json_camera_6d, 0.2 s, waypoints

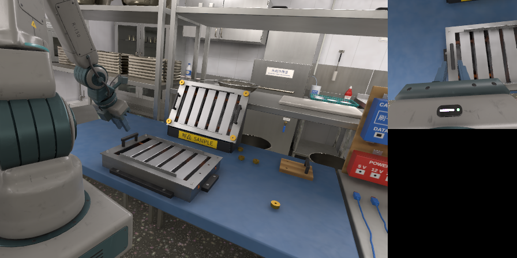R -253 -9 785, 16 64 75, 89 24 -39, 26. Base. Camera 1221, 11 -94 -32
{"arm": {"position": [-0.253, -0.009, 0.785], "rotation": [0.429, -0.733, 0.528, 0.889, 0.240, -0.390], "gripper": 0.026}, "base": [0.000, 0.000, 0.000]}

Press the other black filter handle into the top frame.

{"arm": {"position": [-0.253, -0.009, 0.786], "rotation": [0.429, -0.735, 0.526, 0.890, 0.242, -0.387], "gripper": 0.026}, "base": [0.027, 0.000, 0.000]}
